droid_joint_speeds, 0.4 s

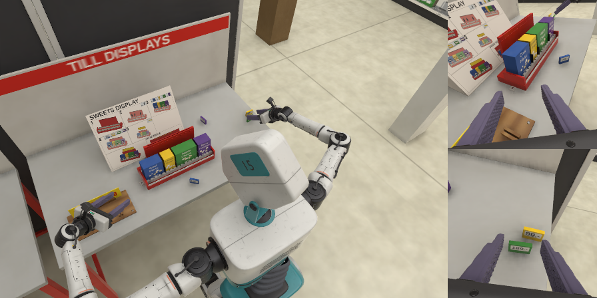R joints 89 70 -100 81 -97 29 10, 665 -464 915, 76 9 -64, 11 -99 0, 64. L joints 84 94 -82 99 -37 59 -66, 470 364 1030, 48 -72 -50, -83 -56 0, 65. Torso joints 320. Base. Camera -207 366 2108, 50 -36 -79, -54 -84 5

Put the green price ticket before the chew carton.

[-0.02, -0.11, -0.12, -0.14, 0.12, -0.12, -0.10, 0.50, 0.00, 0.00, 0.00, 0.00, 0.00, 0.00, 0.00, 0.49, 0.000, 0.000, 0.000, 0.000]
